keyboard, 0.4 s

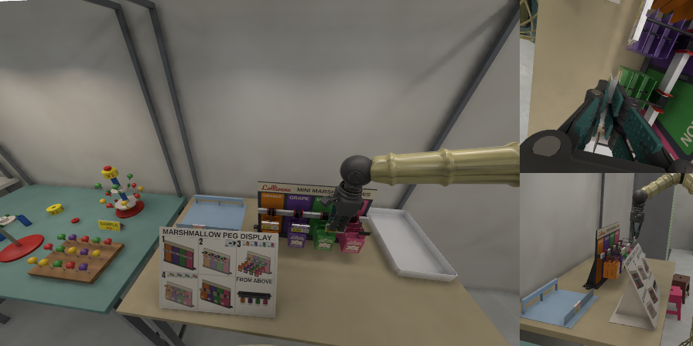R 270 490 412, 0 100 2, 11 -2 99, 7. Base. Camera 760, 0 55 84, 100 0 0

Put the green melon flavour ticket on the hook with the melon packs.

> d2 f14 w12 x2
